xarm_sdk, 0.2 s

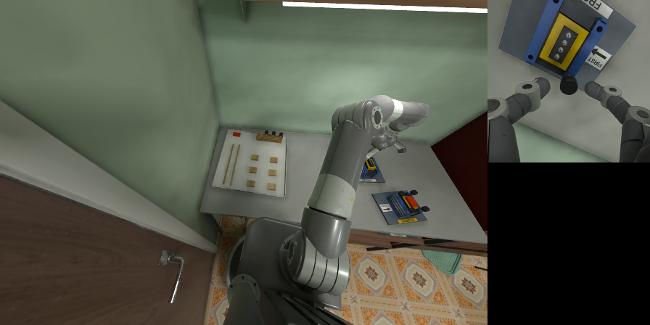R 658 -350 113, 0 0 -100, -63 77 0, 45, tips 0 -37 175, 30 124 157, 0 31 176, -30 124 157. Base. Camera 7 173 835, 52 13 -85, 24 -97 0
arm.set_servo_cartesian([657.7, -350.5, 113.0, 179.9, 0.2, -140.8])
arm.set_gripper_position(250)
arm.move_thumb(0.0, -36.7, 174.9)
arm.move_index(30.3, 124.3, 157.2)
arm.move_middle(0.0, 31.3, 175.6)
arm.move_ring(-30.3, 124.4, 157.1)
base.move(0.0, 0.0, 0.0)

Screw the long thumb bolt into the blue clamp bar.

arm.set_servo_cartesian([657.4, -350.1, 112.6, 179.9, 0.2, -140.8])
arm.set_gripper_position(203)
arm.move_thumb(0.0, -30.7, 175.9)
arm.move_index(30.3, 126.7, 155.3)
arm.move_middle(0.0, 28.7, 177.6)
arm.move_ring(-30.3, 126.6, 155.5)
base.move(0.1, 0.0, 0.0)
